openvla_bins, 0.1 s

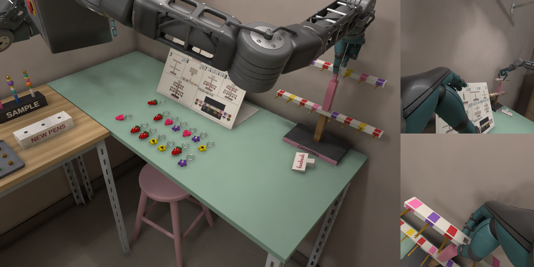R 415 -200 954, -2 80 61, 60 -48 64, 16, tips 17 27 124, 23 59 125, 7 58 125, -10 43 55. L -274 -409 1207, 57 80 -18, -82 56 -11, 96, tips 15 12 123, 21 -106 124, 4 -106 125, -13 -107 122. Base. Camera 724, 0 -79 -61

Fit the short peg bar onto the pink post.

128 130 129 128 128 128 4 128 128 128 128 128 128 128 128 128 128 128 128 128 128 128 128 128 128 255 128 128 128 128 128 128 128 128 128 128 128 128 128 128 128
